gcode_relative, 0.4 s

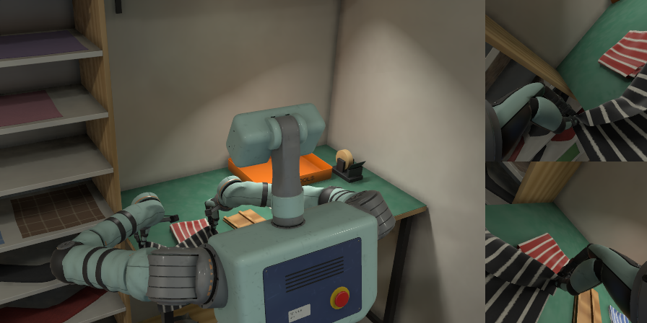R 610 -98 76, 8 0 -100, 100 -1 8, 0, tips 11 27 104, 17 37 104, 4 39 104. L 616 130 83, 9 0 -100, -100 1 -9, 0, tips 12 -28 104, 17 -39 104, 3 -43 103. Base. Camera -703 543 1013, 78 -44 -44, -48 -88 2

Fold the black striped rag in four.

T1 G91 G1 X12.2 Y-2.9 Z-10.1
T2 G91 G1 X12.3 Y-2.8 Z-11.3 A-0.5 B0.2 C0.0 S0.0
